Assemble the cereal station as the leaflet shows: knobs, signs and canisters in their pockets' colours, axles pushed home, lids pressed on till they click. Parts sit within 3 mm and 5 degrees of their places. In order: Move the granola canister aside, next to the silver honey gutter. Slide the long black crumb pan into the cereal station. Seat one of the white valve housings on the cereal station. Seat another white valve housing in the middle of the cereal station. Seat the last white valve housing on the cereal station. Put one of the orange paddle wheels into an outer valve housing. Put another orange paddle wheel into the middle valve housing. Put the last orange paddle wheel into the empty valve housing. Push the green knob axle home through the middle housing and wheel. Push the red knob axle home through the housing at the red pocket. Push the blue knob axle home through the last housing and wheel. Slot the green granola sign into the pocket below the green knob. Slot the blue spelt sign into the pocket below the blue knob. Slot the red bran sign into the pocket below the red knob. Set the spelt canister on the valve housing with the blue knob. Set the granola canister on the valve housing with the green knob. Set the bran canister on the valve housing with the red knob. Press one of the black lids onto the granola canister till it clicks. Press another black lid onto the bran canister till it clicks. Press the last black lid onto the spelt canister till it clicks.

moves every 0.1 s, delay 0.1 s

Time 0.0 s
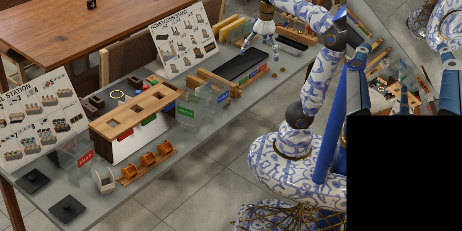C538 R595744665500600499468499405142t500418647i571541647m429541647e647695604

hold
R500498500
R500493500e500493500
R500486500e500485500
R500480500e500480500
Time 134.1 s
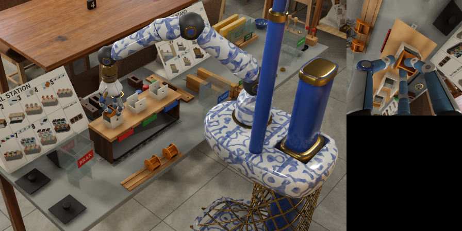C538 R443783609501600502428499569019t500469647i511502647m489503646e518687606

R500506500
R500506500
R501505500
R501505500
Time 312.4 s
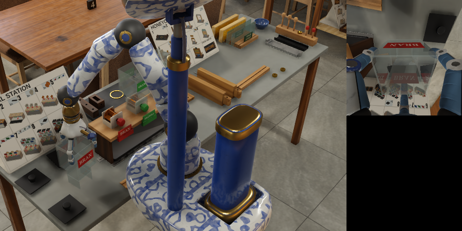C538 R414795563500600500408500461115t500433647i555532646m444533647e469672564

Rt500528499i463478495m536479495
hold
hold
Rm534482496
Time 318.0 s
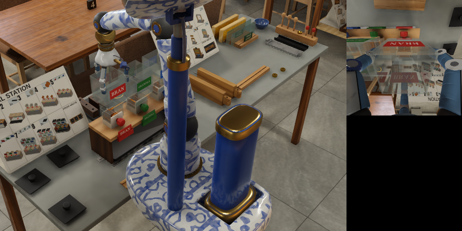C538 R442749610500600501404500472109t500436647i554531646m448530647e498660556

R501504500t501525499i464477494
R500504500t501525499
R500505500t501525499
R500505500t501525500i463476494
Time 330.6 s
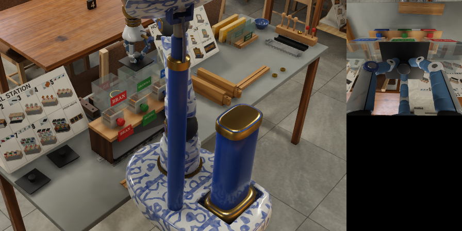C538 R466737633501600502404502471023t500480645i516510645m483510645e502660561

R500502501
hold
hold
R499501500
R498502502
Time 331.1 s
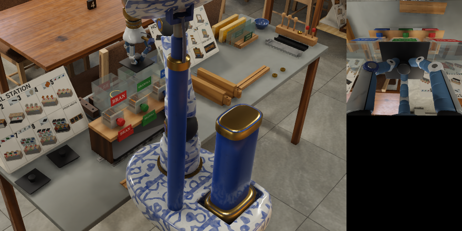C538 R466738634501600502404502471023t500480645i516510645m483510645e502660561

R498503503
R498504504500499501500
R497504503e503502507
R497503503499500501500e502502508
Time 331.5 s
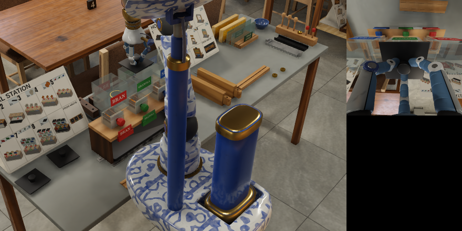C538 R465740635501600502405501470023t500480645i516510645m483510645e502661563

R498503504
R498504502
R499505501
R500505500
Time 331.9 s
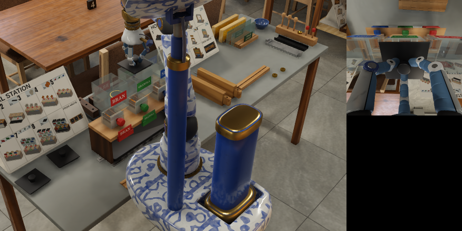C538 R464742636500600501405501470023t500480645i516510645m483510645e502662565

R501505500
R500504500i476484485m525485484
R500504500
R500505500
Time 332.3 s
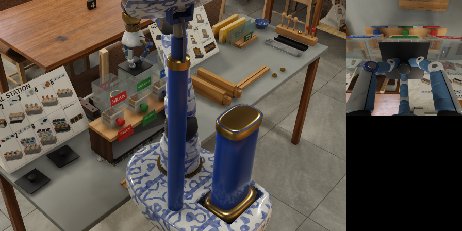C538 R464744636500600501405500470023t500480645i516509645m483510645e502662565

R501505500
R500505500
R500505500
R500505500i477484485m524486484
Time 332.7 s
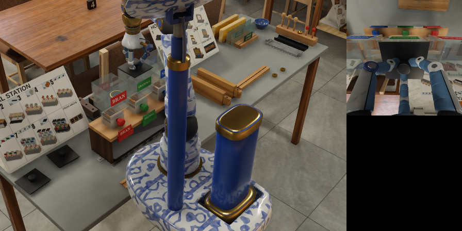C538 R464746636500600501405501470023t500480645i516509645m483510645e502662566

R500505500
R500506500
R500508500
hold
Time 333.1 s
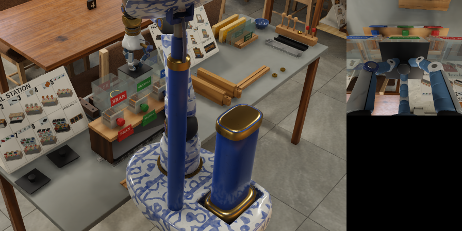C538 R464747636500600501405501470023t500481645i516510645m483510645e502662566

Ri475485484m525486484
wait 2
R500505499t500512495i485491493m515491493
R500503499t500501500i498499500m502499500
R501501500t500499500i501500500m499500500
R501500500t500498500i501501500m499501500
R500499500i502501500m499501500
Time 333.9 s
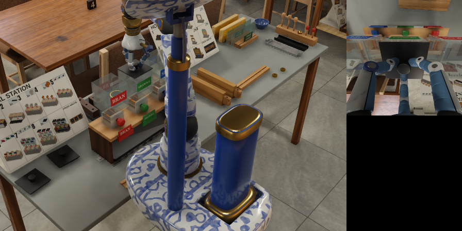C538 R464747636500600501405501470026t500479646i517510645m481511645e502662566

R500497499t500498500i502501500m499501500
R500495499t500494500i506503500m495503500
R500494500t500493501i506503501m494504501
Rm494503501
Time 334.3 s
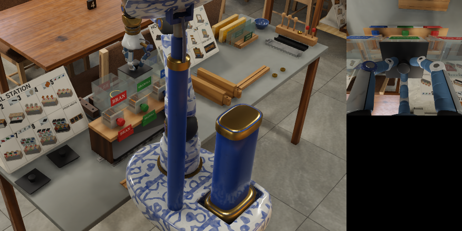C538 R464745636500600501405501470034t500474646i521512645m478512646e502662566

Ri503502501m497502501
hold
hold
R500490499i501501500
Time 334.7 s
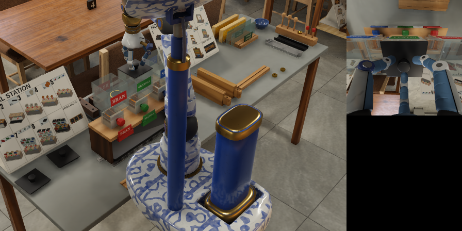C538 R464745636500600501405501470043t500470647i525515646m474515647e502662566

R499481498
R491481493
R481486487
R469490479
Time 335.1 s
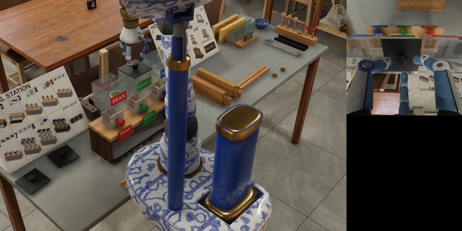C538 R460738633500600501405501470043t500470647i525515646m474515647e502661563

R461492472
R453495466
R450499464
R449505464500499500500
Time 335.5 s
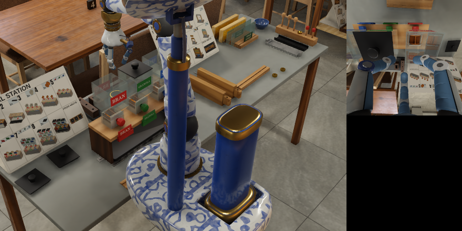C538 R442735619501600501405501470043t500470647i526515646m474515647e497661560

R449510464
R449515465500498501500
R450519465
R451523466499498501500
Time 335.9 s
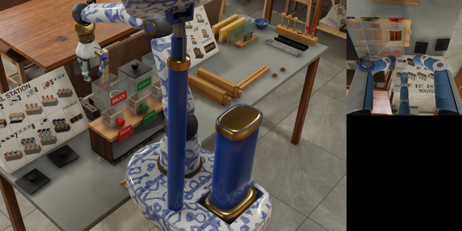C538 R421741604501600502405502468043t500470647i526515646m474515647e489663562

R453527467
R454531468500498501500
R455533469
R457535471500499502500
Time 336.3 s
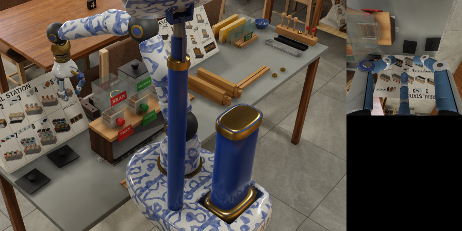C538 R402754589502600501406502466043t500470647i526515646m474515647e476669566

R457538472
R459540472
R460541473
R461542474499499501500
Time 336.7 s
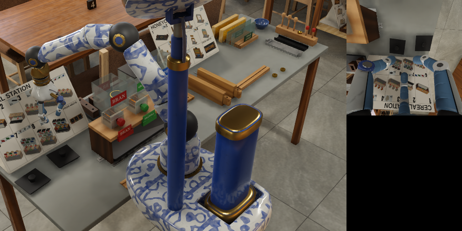C538 R384771577501600501406501466043t500470647i526515646m474515647e460680567

R462545475
R464547476499500502500
R467548478
R473550483
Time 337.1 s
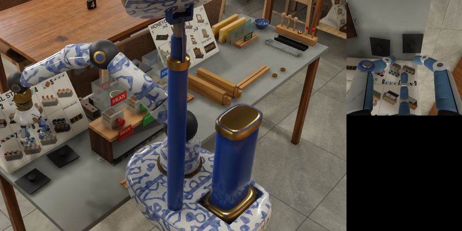C538 R369790566501600500406501465043t500470647i526515646m474515647e444695564

R480551488
R488547494
R494541498e488527502
R497531500e492520503
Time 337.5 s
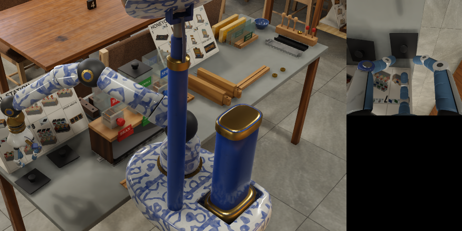C538 R363810562501600500406501465043t500470647i526515646m474515647e436710562

R499522501e495513502
R500511501
hold
hold
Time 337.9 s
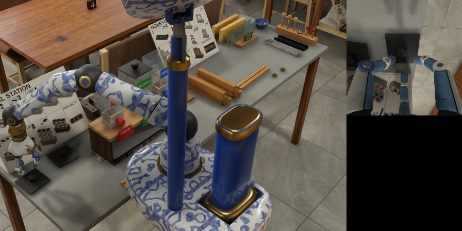C538 R363816562500600500406500465043t500470647i526515646m474515647e434713563

hold
R503510499
R506520499
R506526499
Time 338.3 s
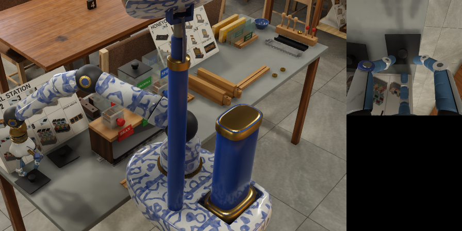C538 R364820562500600500406500466043t500470647i526515646m474515647e434714563

R504527499
R502524499
R501520500
R500511500
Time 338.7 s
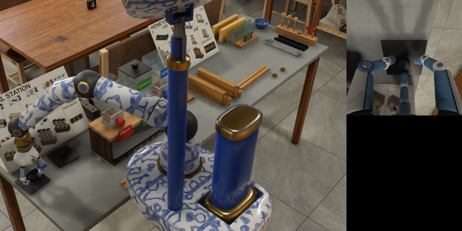C538 R366831561500600500406500466043t500470647i526515646m474515647e432720563

hold
hold
hold
Rt500506500i496497500m505497500
Rt500511500i491494500m510494500
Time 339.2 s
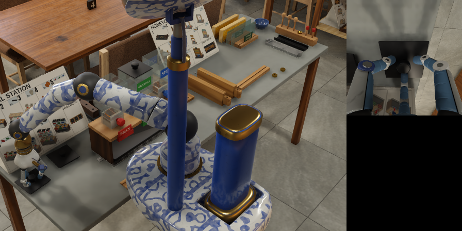C538 R365832561500600500406500466042t500471647i525515646m475515647e432721563

Rt500511500i491494500
Rt500506498i493496498m508495497
Rt500512494i485491492m516491491
Rt500514492i482490490m518489489
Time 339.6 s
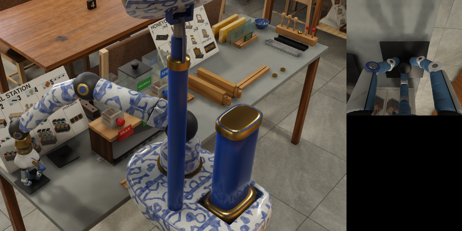C538 R365832561500600500406500466025t500480646i518510646m482510646e432721563

Rt500514494i483491491m517490491
Rt500515493i481490490m519489490
Rt500516492i479488488m520488488
Rm521488488
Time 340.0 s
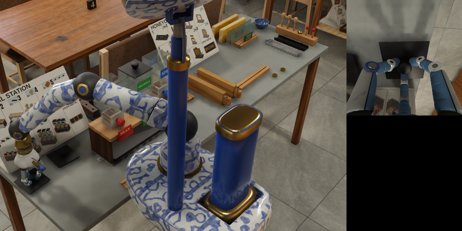C538 R365832561500600500406500466023t500481645i518510646m483510645e432721563

Rt500517492
R501494500i479488487m521488487
R501483501
R502469501
